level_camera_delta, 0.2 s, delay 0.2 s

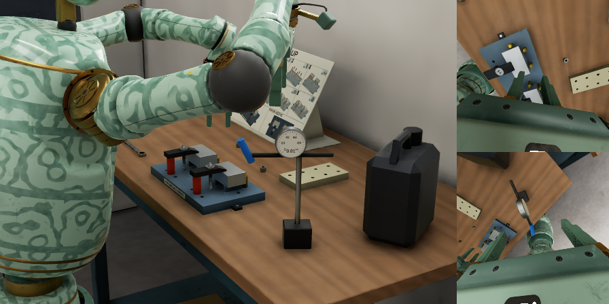R 88 383 1332, -1 100 0, -14 0 -99, 110. L -26 576 1735, 0 100 1, 100 0 -7, 34. Base. Camera 716, 0 35 94, 100 1 0

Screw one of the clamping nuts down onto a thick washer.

R500500500 L559512510500464499500 B500500500
